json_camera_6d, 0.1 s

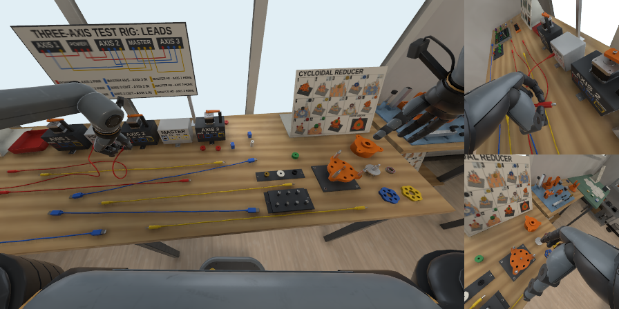R 404 -57 395, -25 61 75, 89 -17 43, 96, tips 17 -13 122, 29 106 123, 6 107 125, -18 107 121. L -412 -18 595, 16 44 88, 97 -21 -8, 0, tips 16 -35 107, 25 -55 109, 6 -45 63, -14 -43 56. Base. Camera 559, 0 -62 -78
{"right": {"position": [0.404, -0.057, 0.395], "rotation": [-0.392, -0.775, 0.496, 0.885, -0.171, 0.432], "gripper": 0.096, "thumb": [0.017, -0.013, 0.122], "index": [0.029, 0.106, 0.123], "middle": [0.006, 0.107, 0.125], "ring": [-0.018, 0.107, 0.121]}, "left": {"position": [-0.412, -0.018, 0.595], "rotation": [-0.152, -0.873, 0.464, 0.975, -0.210, -0.077], "gripper": 0.000, "thumb": [0.016, -0.035, 0.107], "index": [0.025, -0.055, 0.109], "middle": [0.006, -0.045, 0.063], "ring": [-0.014, -0.043, 0.056]}, "base": [0.000, 0.000, 0.000]}

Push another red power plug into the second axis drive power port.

{"right": {"position": [0.404, -0.057, 0.395], "rotation": [-0.392, -0.774, 0.497, 0.886, -0.170, 0.432], "gripper": 0.096, "thumb": [0.017, -0.013, 0.122], "index": [0.029, 0.106, 0.124], "middle": [0.006, 0.107, 0.125], "ring": [-0.018, 0.107, 0.121]}, "left": {"position": [-0.446, 0.006, 0.613], "rotation": [-0.358, -0.817, 0.452, 0.924, -0.378, 0.048], "gripper": 0.000, "thumb": [0.019, -0.044, 0.103], "index": [0.024, -0.046, 0.103], "middle": [0.006, -0.045, 0.064], "ring": [-0.013, -0.042, 0.057]}, "base": [0.000, 0.000, 0.000]}
